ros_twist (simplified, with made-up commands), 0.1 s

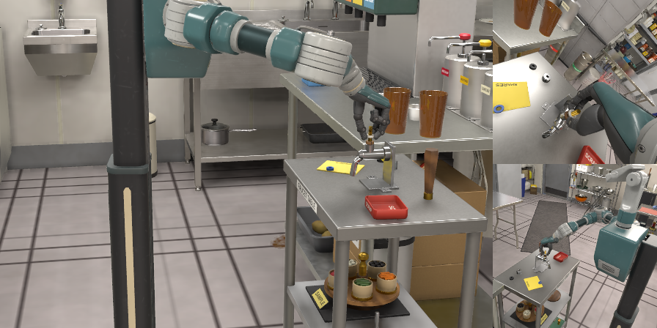R 506 -14 138, 4 1 -100, 94 34 4, 13, tips 15 32 124, 24 59 125, 6 59 126, -10 41 59, -22 41 54. Base. Camera 115 -1923 652, 4 95 -30, 100 -4 1

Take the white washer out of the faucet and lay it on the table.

twist: {linear: {x: -0.004, y: -0.002, z: 0.086}, angular: {x: 0.00, y: 0.00, z: 0.00}}
gripper: {position: 0.000}
thumb: {thumb_x: 0.000, thumb_y: 0.000, thumb_z: 0.000}
index: {index_x: 0.000, index_y: 0.000, index_z: 0.000}
middle: {middle_x: 0.000, middle_y: 0.000, middle_z: 0.000}
ring: {ring_x: 0.000, ring_y: 0.000, ring_z: 0.000}
little: {little_x: 0.000, little_y: 0.000, little_z: 0.000}
cmd_vel: {linear: {x: 0.000, y: 0.000}, angular: {z: 0.00}}
